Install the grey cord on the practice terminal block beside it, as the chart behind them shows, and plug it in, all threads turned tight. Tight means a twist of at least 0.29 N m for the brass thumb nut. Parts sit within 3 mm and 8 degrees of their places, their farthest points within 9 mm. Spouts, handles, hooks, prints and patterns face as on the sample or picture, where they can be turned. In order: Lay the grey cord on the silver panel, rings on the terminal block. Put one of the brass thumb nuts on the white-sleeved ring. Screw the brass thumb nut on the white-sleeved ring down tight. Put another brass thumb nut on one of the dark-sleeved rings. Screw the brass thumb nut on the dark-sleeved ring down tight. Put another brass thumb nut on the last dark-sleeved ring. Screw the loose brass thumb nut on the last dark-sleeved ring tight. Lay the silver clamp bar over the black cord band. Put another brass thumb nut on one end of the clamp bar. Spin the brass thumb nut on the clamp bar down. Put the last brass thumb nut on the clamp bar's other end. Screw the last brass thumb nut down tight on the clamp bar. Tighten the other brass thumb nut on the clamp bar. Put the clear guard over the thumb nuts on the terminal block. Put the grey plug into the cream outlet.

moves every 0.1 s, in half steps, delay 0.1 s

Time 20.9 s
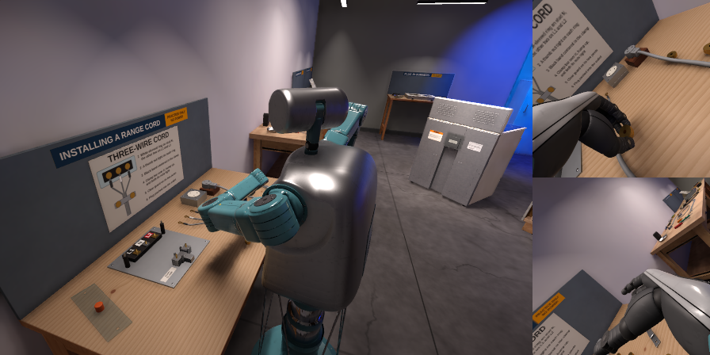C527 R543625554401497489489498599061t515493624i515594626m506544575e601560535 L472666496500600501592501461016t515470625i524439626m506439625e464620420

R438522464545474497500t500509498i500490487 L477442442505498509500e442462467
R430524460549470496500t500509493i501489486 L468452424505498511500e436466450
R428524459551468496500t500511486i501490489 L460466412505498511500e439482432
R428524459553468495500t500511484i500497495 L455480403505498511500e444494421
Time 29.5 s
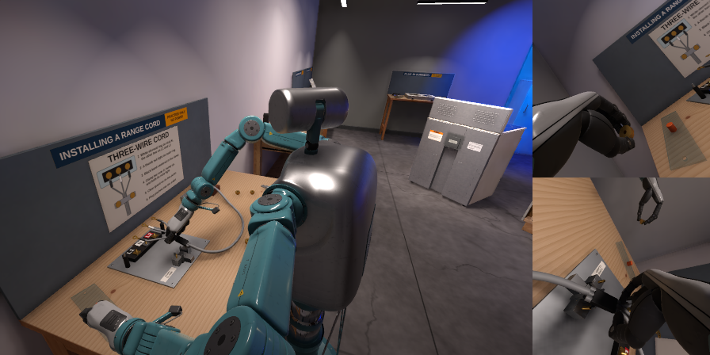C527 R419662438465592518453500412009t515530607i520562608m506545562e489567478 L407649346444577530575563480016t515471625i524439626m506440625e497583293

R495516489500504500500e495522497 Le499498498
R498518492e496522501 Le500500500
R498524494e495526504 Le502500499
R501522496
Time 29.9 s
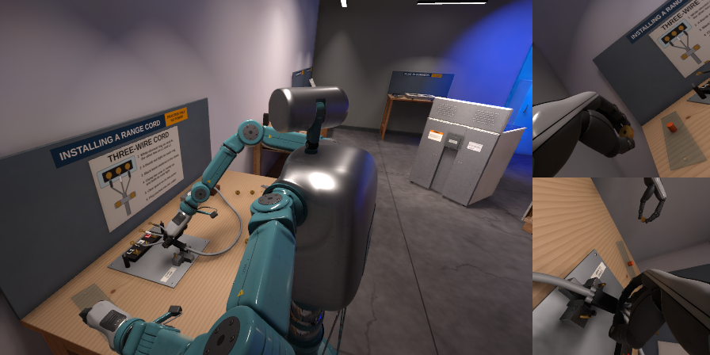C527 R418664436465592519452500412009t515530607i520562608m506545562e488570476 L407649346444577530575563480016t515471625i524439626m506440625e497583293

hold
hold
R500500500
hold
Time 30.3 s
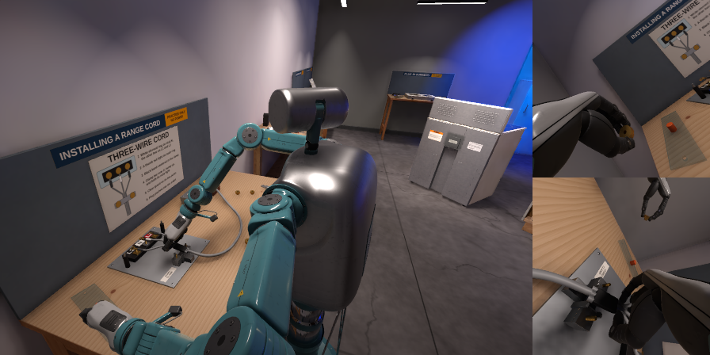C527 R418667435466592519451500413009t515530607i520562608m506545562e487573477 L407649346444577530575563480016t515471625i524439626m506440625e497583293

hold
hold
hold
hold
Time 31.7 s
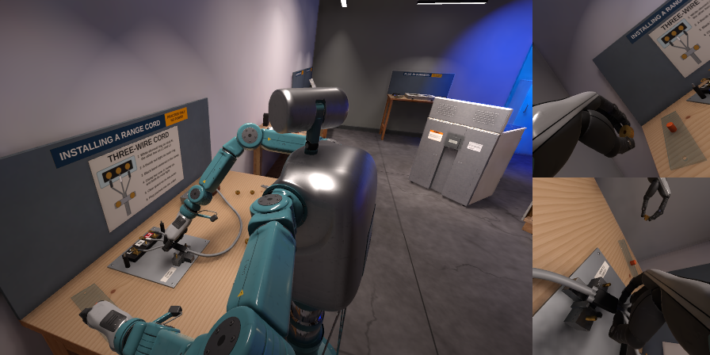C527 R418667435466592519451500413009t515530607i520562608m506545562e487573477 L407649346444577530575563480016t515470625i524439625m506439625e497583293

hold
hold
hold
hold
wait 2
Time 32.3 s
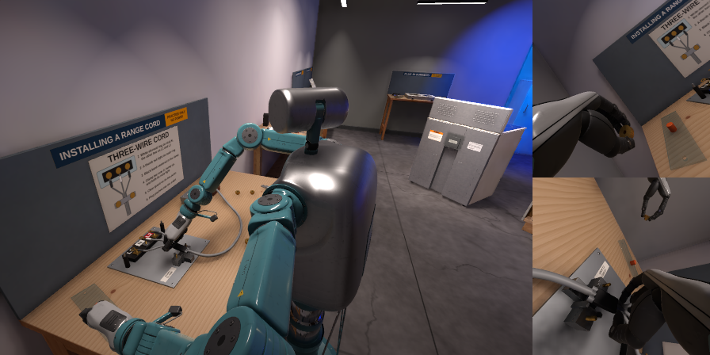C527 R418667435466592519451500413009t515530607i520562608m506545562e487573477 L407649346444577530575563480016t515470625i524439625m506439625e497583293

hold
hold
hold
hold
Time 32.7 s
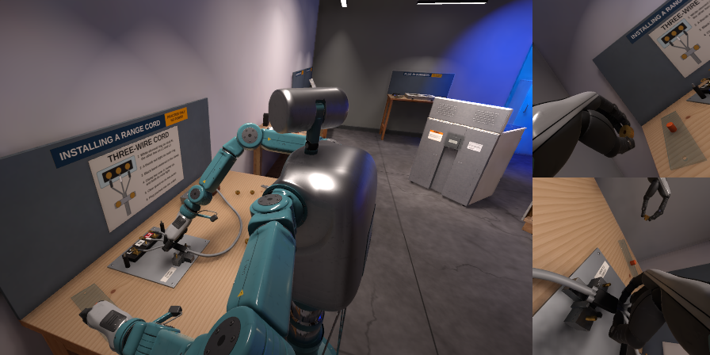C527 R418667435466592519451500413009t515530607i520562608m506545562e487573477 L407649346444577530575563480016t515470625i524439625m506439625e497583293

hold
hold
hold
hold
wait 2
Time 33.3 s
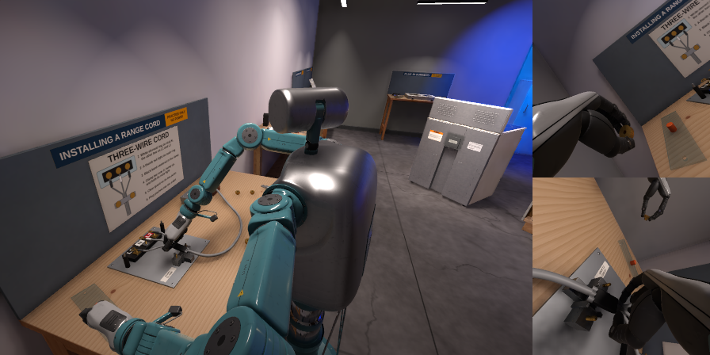C527 R418667435466592519451500413009t515530607i520562608m506545562e487573477 L407649346444577530575563480016t515470625i524439625m506439625e497583293

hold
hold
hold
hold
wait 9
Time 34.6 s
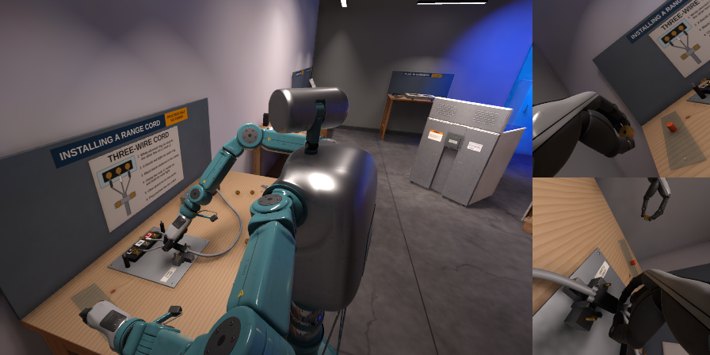C527 R418667435466592519451500413009t515530608i520562608m506545562e487573477 L407649346444577530575563480016t515470625i524439625m506439625e497583293

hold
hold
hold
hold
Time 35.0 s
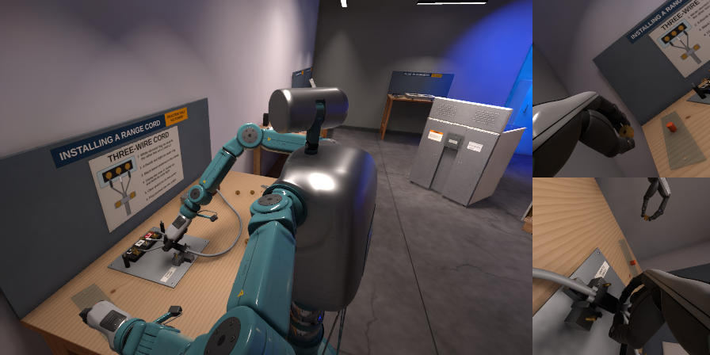C527 R418667435466592519451500413009t515530608i520562608m506545562e487573477 L407649346444577530575563480016t515470625i524439625m506439625e497583293

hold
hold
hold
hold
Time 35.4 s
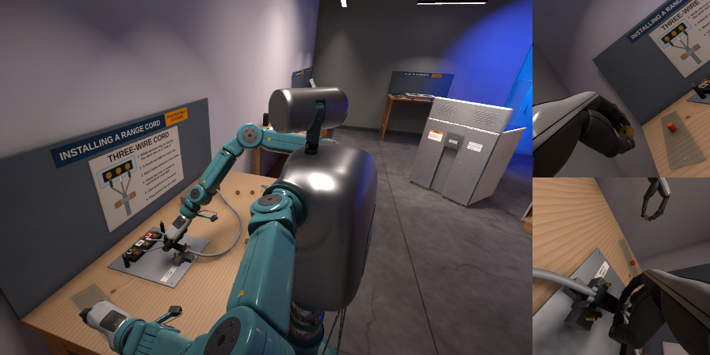C527 R418667435466592519451500413009t515530608i520562608m506545562e487573477 L407649346444577530575563480016t515470625i524439625m506439625e497583293

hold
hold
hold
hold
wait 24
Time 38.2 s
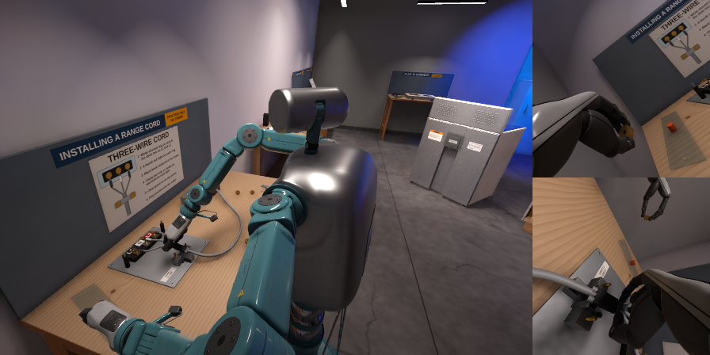C527 R418667435466592519451500413009t515530608i520562608m506545562e487573477 L407649346444577530575563480016t515470625i524439625m506439625e497583293

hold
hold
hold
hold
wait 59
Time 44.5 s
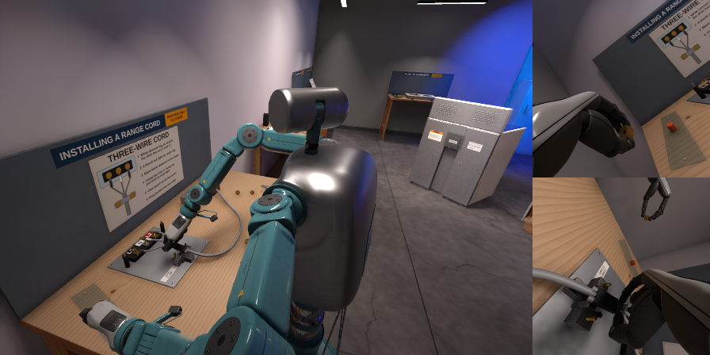C527 R418667435466592519451500413009t515530608i520562608m506545562e487573477 L407649346444577530575563480016t515470625i524439625m506439625e497583293

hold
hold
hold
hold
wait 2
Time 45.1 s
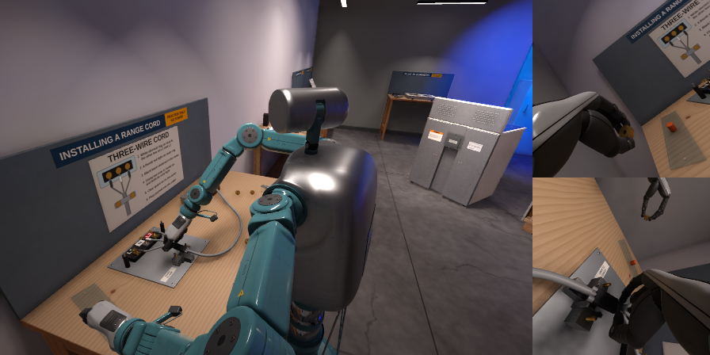C527 R418667435466592519451500413009t515530608i520562608m506545562e487573477 L407649346444577530575563480016t515470625i524439625m506439625e497583293

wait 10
Lt502484495
hold
hold
hold
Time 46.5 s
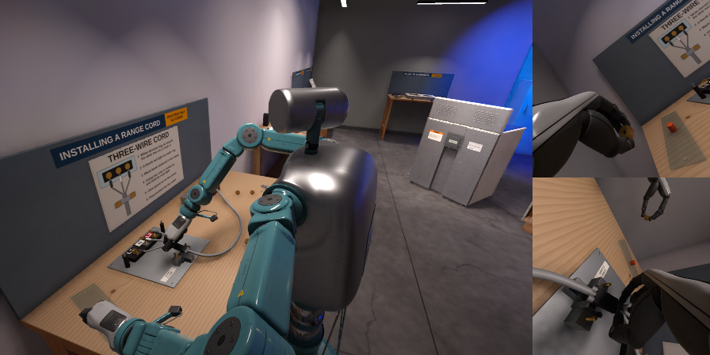C527 R418667435466592519451500413009t515530608i520562608m506545562e487573477 L407649346444577530575563480016t514470625i524439625m506439625e497583293

hold
hold
hold
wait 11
Lt504484496m500503499
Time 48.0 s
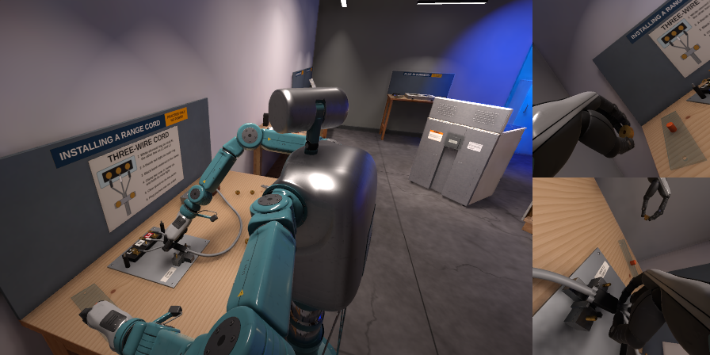C527 R418667435466592519451500413009t515530608i520562608m506545562e487573477 L407649346444577530575563480016t514470624i524439625m506439625e497583293

hold
hold
hold
hold
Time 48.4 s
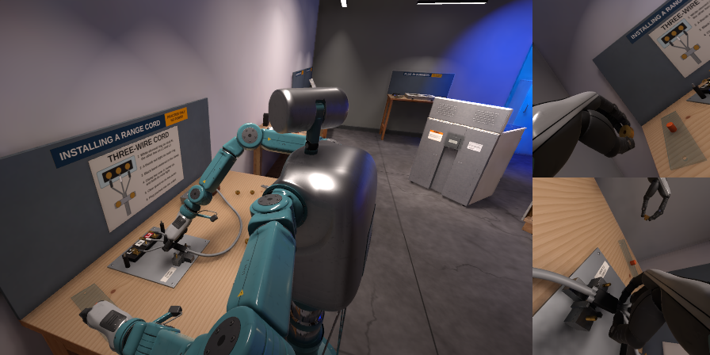C527 R418667435466592519451500413009t515530608i520562608m506545562e487573477 L407649346444577530575563480016t515470625i524439625m506439625e497583293

hold
hold
hold
hold
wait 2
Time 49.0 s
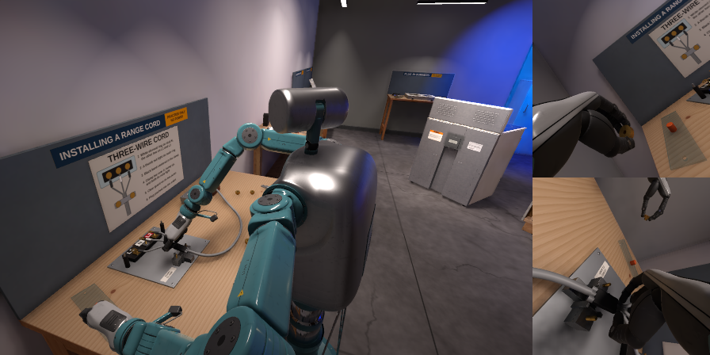C527 R418667435466592519451500413009t515530608i520562608m506545562e487573477 L407649346444577530575563480016t515470625i524439625m506439625e497583293

hold
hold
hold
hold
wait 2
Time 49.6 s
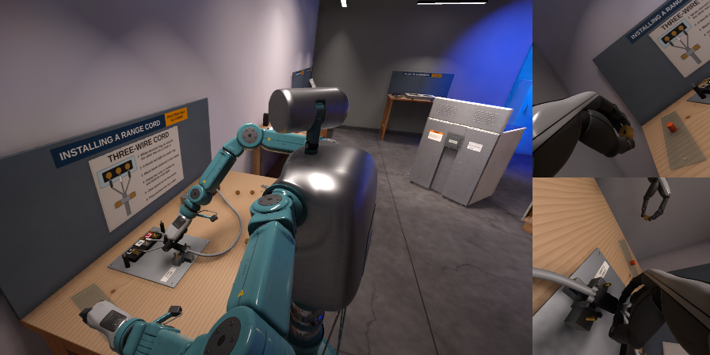C527 R418667435466592519451500413009t515530608i520562608m506545562e487573477 L407649346444577530575563480016t515470625i524439625m506439625e497583293

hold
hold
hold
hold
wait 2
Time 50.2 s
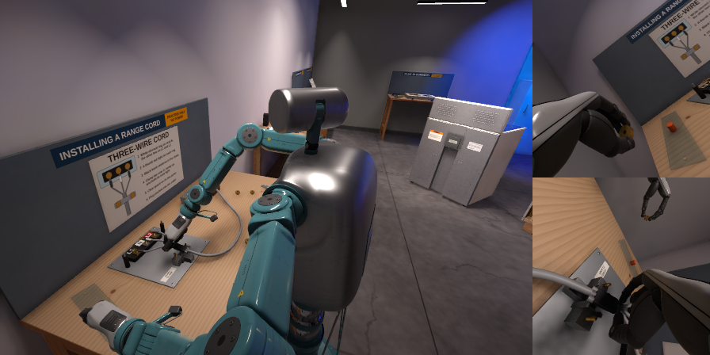C527 R418667435466592519451500413009t515530608i520562608m506545562e487573477 L407649346444577530575563480016t515470625i524439625m506439625e497583293

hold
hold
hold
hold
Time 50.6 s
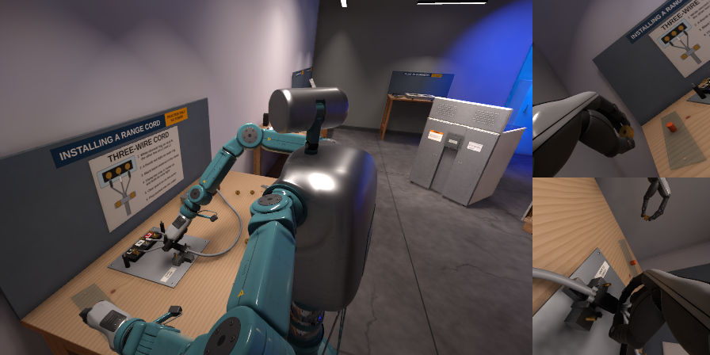C527 R418667435466592519451500413009t515530608i520562608m506545562e487573477 L407649346444577530575563480016t515470625i524439625m506439625e497583293

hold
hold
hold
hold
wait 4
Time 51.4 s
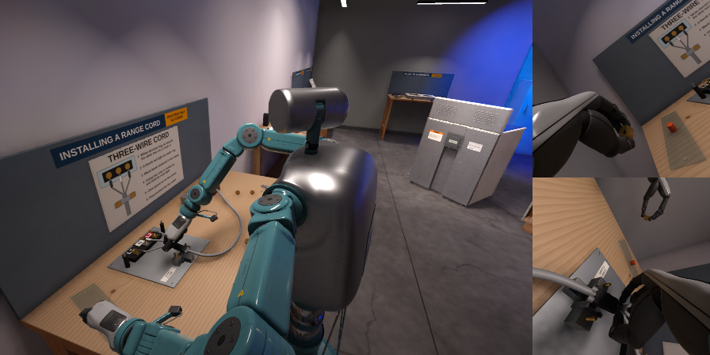C527 R418667435466592519451500413009t515530608i520562608m506545562e487573477 L407649346444577530575563480016t515470625i524439625m506439625e497583293

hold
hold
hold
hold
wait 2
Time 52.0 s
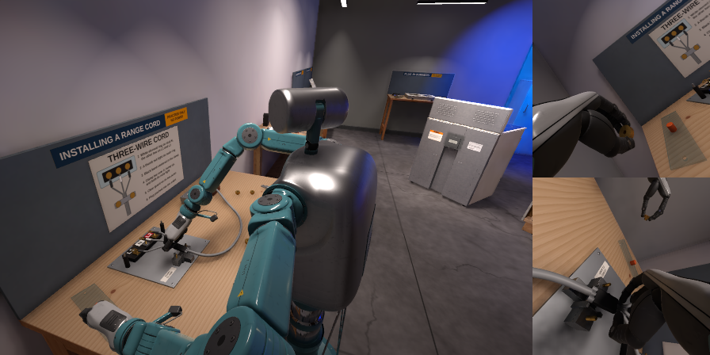C527 R418667435466592519451500413009t515530608i520562608m506545562e487573477 L407649346444577530575563480016t515470625i524439625m506439625e497583293

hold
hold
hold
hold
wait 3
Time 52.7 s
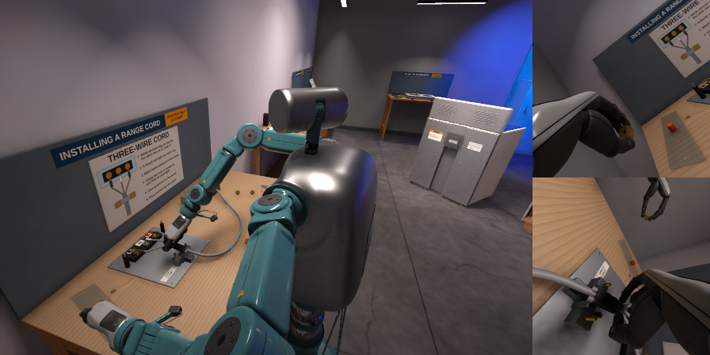C527 R418667435466592519451500413009t515530608i520562608m506545562e487573477 L407649346444577530575563480016t515470625i524439625m506439625e497583293

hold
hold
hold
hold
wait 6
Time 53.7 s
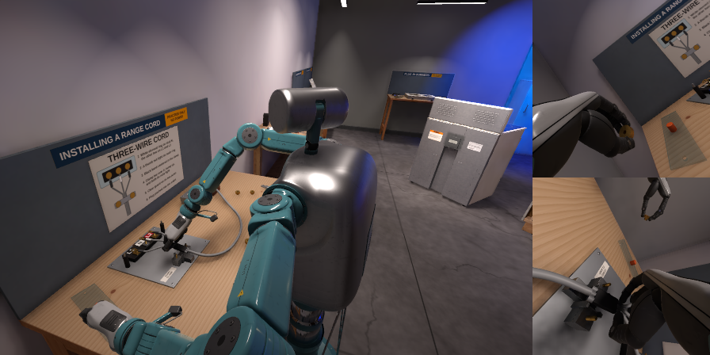C527 R418667435466592519451500413009t515530608i520562608m506545562e487573477 L407649346444577530575563480016t515470625i524439625m506439625e497583293

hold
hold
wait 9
R500500500500506500500
R501500502500510500500
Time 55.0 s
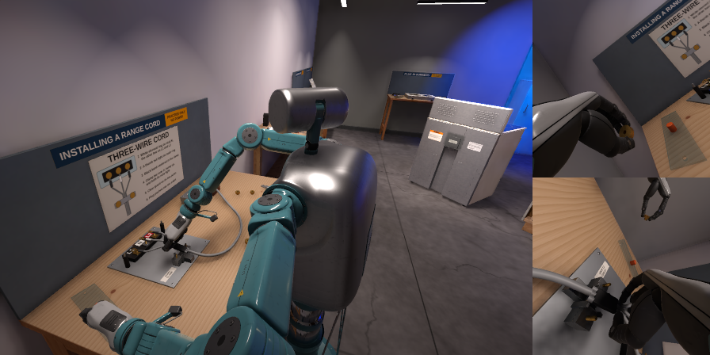C527 R418667435466592519451500413009t515530608i520562608m506545562e487573477 L407649346444577530575563480016t515470625i524439625m506439625e497583293

R502500501500514500500e501496498
R502502501500516500500
R501502502500514500500
R501502502500512500500
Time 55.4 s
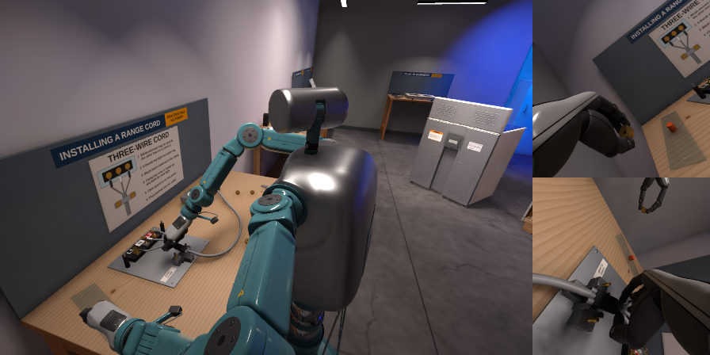C527 R418668436468592522443500418009t514530608i520562608m506545562e487572476 L407649346444577530575563480016t515470625i524439625m506439625e497583293

R502500499500508500500
hold
hold
hold
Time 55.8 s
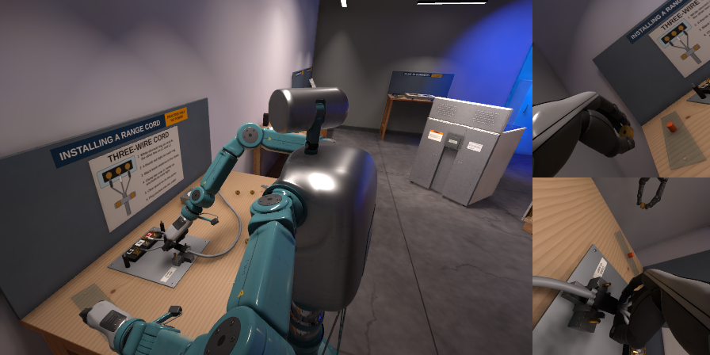C527 R419668436469592524440500420009t514530608i520562608m506545562e487572475 L407649346444577530575563480016t515470625i524439625m506439625e497583293

hold
hold
hold
R498500501500504500500e499504504
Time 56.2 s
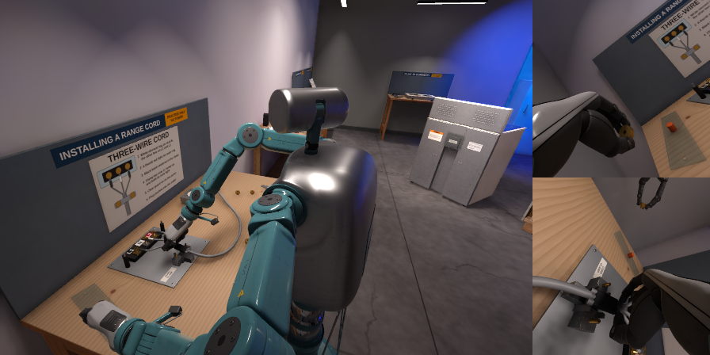C527 R419668436469592524440500420009t514529608i520562608m506545562e487572475 L407649346444577530575563480016t515470625i524439625m506439625e497583293

R498500501500506500500e500504508
R500500500500506500500
R500498500500506500500
hold
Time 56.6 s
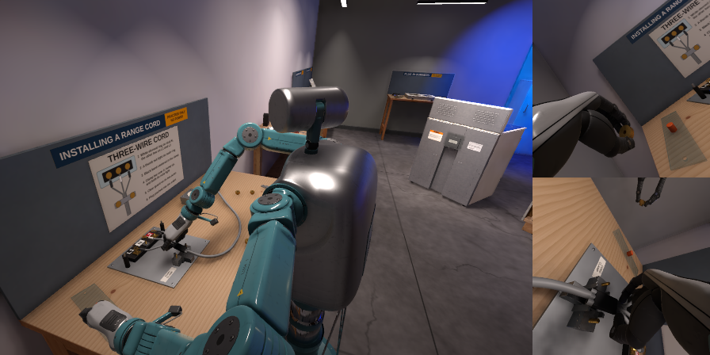C527 R418668436470592525438500422009t514529608i520562608m506545562e487572475 L407649346444577530575563480016t515470625i524439625m506439625e497583293

R499500498
hold
hold
hold
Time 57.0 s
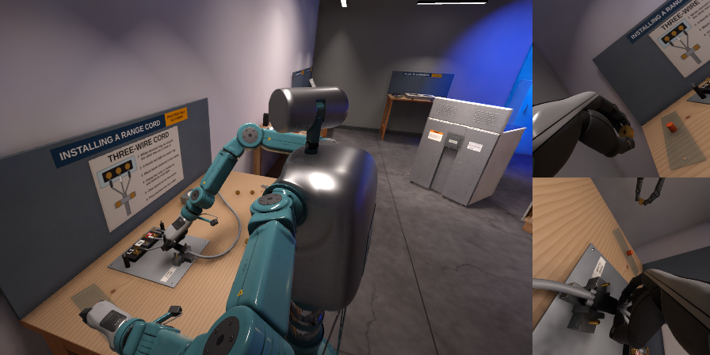C527 R418668436470592525437501423009t514529608i520562608m506545562e487572475 L407649346444577530575563480016t515470625i524439625m506439625e497583293

hold
hold
R502500499e498508513
R501504498e498512515 Lt505484495i499511496m499504499
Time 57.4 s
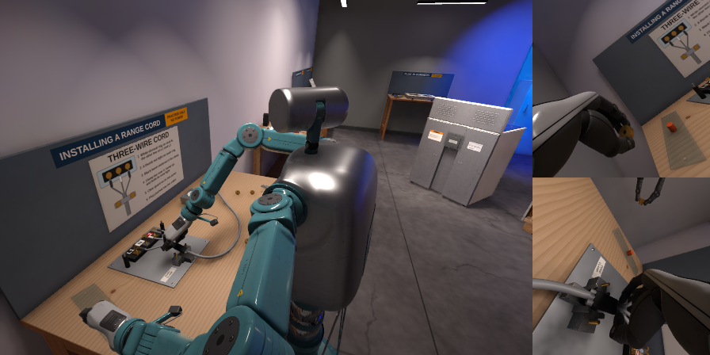C527 R418668436470592525437501422009t514529608i520562608m506545562e487572475 L407649346444577530575563480016t515470625i524439625m506439625e497583293

R501508498
R498508501
R500512500
R501510502e498516515 Lt502484495i497512496m500502499
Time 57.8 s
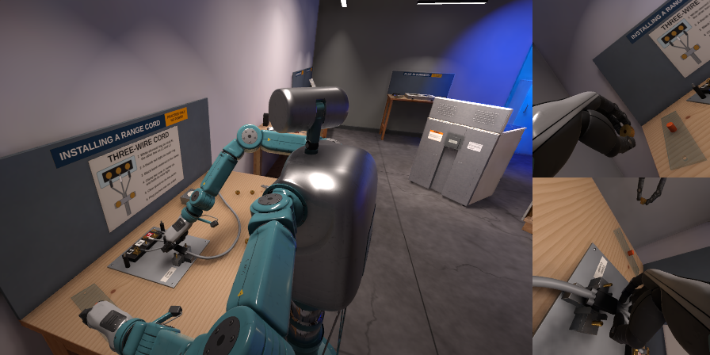C527 R419669435470592525437501423009t514529608i520562608m506545562e487574477 L407649346444577530575563480016t516470625i525439626m506440625e497583293

hold
hold
R500500500e499510513
hold
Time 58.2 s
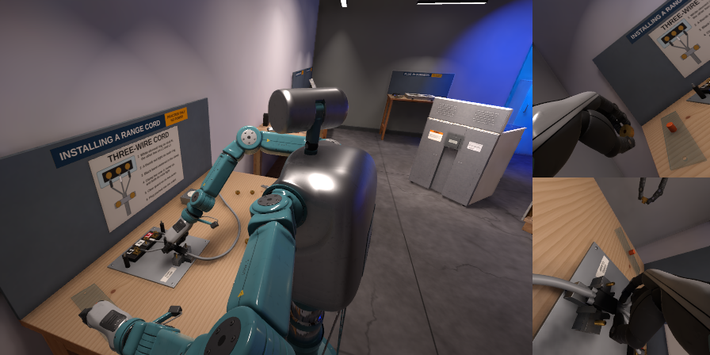C527 R419670436470592525437501423009t514529608i520562608m506545562e487576479 L407649346444577530575563480016t516470625i525438626m506440625e497583293

hold
hold
Re499510513
hold
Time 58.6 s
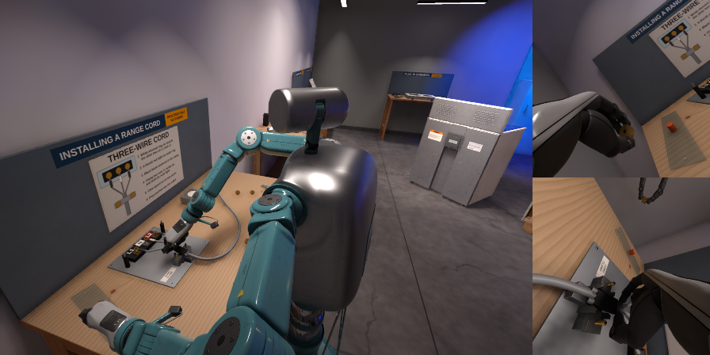C527 R419671436470592525437501423009t514529608i520562608m506545562e487578480 L407649346444577530575563480016t516470625i525438626m506439625e497583293

Lt502485496m500503499
hold
hold
hold
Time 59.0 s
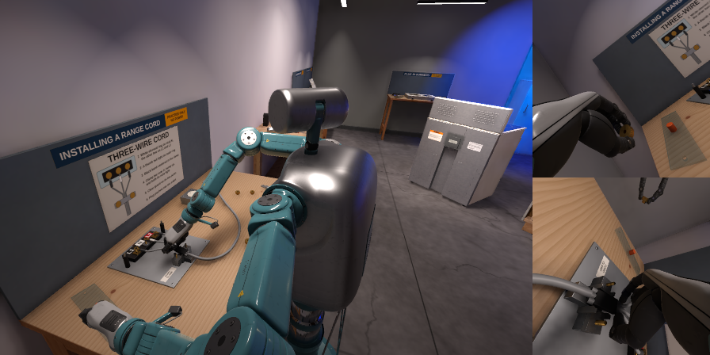C527 R419671436470592525437501423009t514529608i520562608m506545562e487579482 L407649346444577530575563480016t515470625i525439626m506439625e497583293

hold
R500498500
R498496499
R498496499e500506508
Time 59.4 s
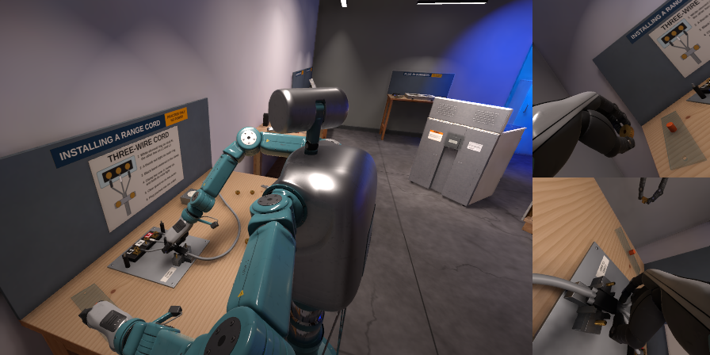C527 R419670436470592525437501423009t514529608i520562608m506545562e487579482 L407649346444577530575563480016t515470625i525439626m506440625e497583293

R497498497e501510510
R499502498e501512510
Re500510508
R500502500
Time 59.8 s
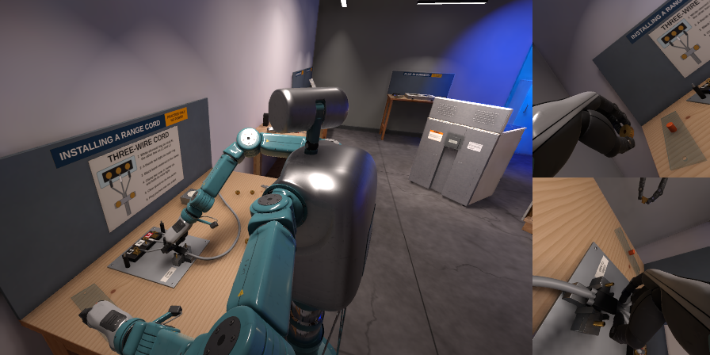C527 R418670435470592525437501423009t514529608i520562608m506545562e487580483 L407649346444577530575563480016t515470625i525439626m506440625e497583293

hold
hold
hold
hold
